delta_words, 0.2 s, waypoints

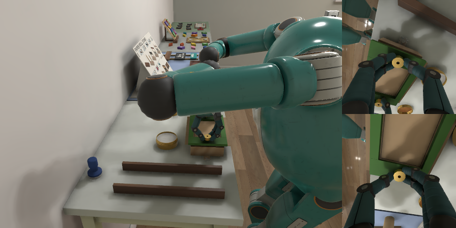R 131 495 907, 0 100 1, -98 0 -18, 15, tips 0 -17 145, 12 14 146, -12 14 146. L 111 494 736, 1 100 -1, -97 1 -23, 15, tips 0 16 144, 12 -15 146, -12 -17 145. Base. Camera 563, -1 48 88, 100 3 0

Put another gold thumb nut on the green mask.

R left 1 down 2 cw 27 close 14t500515494i500490496m500491497 L left 1 down 1 away 2 cw 27 close 15t500482492i500512496m500515494 B500500500
